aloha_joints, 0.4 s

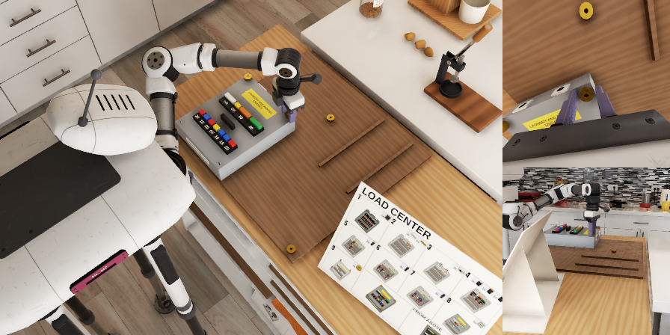R joints -61 111 78 109 67 94 -39, 683 17 94, 0 1 -100, -21 -98 -1, 33. Torso joints 542. Base. Camera -8 -806 1476, 30 45 -84, 78 -62 -6
[-1.064, 1.938, 1.358, 1.903, 1.161, 1.642, -0.686, 0.30, 0.542, 0.000, 0.000, 0.000]

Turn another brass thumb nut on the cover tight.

[-1.066, 1.940, 1.360, 1.900, 1.154, 1.638, -1.658, 0.30, 0.542, 0.000, 0.000, 0.000]
